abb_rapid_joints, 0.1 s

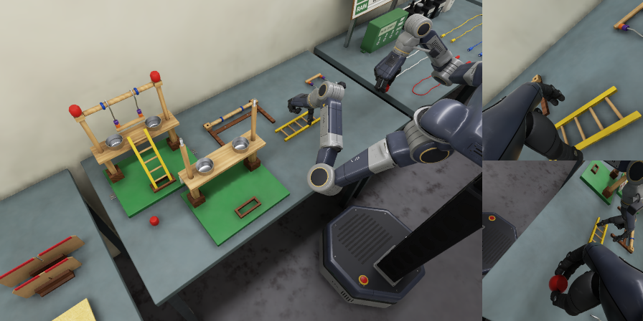R joints 36 59 -53 108 79 -111 -30, 384 -122 159, 0 -24 -97, 0 97 -24, 23, tips 15 26 124, 23 64 125, 6 64 125, -10 43 56, -22 42 51. L joints 48 49 -73 103 27 -82 38, 531 182 65, 0 1 -100, -100 0 0, 86, tips 15 4 125, 24 -97 125, 6 -97 125, -10 -40 66, -22 -39 59. Torso joints 593. Base. Camera -29 901 951, 48 -35 -81, -60 -80 -1
T_ROB_R: MoveAbsJ [35.7,58.6,-53.0,108.1,78.9,-111.3,-30.2], vmax, fine, tool0;
T_ROB_R: g_MoveTo 23.2;
T_ROB_R: Set_thumb [14.6,25.9,124.2];
T_ROB_R: Set_index [23.4,63.9,125.5];
T_ROB_R: Set_middle [6.1,64.2,125.0];
T_ROB_R: Set_ring [-9.9,42.6,55.9];
T_ROB_R: Set_little [-21.6,41.5,51.2];
T_ROB_L: MoveAbsJ [47.6,49.5,-73.1,102.6,27.1,-82.0,38.3], vmax, fine, tool0;
T_ROB_L: g_MoveTo 86.0;
T_ROB_L: Set_thumb [15.2,3.6,124.7];
T_ROB_L: Set_index [23.7,-97.4,125.1];
T_ROB_L: Set_middle [6.3,-97.5,125.5];
T_ROB_L: Set_ring [-10.0,-39.8,66.0];
T_ROB_L: Set_little [-21.7,-39.3,59.4];
Set_torso [592.6];
Set_base [0.0,0.0,0.0];

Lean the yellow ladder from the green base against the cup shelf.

T_ROB_R: g_MoveTo 8.4;
T_ROB_R: Set_thumb [15.2,37.4,121.1];
T_ROB_R: Set_index [22.5,58.9,123.5];
T_ROB_R: Set_middle [6.0,56.6,122.1];
T_ROB_R: Set_ring [-10.1,42.1,56.2];
T_ROB_R: Set_little [-21.2,41.5,51.3];
T_ROB_L: MoveAbsJ [48.2,48.0,-74.1,102.0,25.7,-80.6,38.0], vmax, fine, tool0;
T_ROB_L: g_MoveTo 86.4;
T_ROB_L: Set_thumb [15.3,3.8,124.7];
T_ROB_L: Set_index [23.7,-97.7,125.2];
T_ROB_L: Set_middle [6.3,-97.6,125.5];
T_ROB_L: Set_ring [-10.0,-40.0,65.8];
T_ROB_L: Set_little [-21.3,-39.4,59.0];
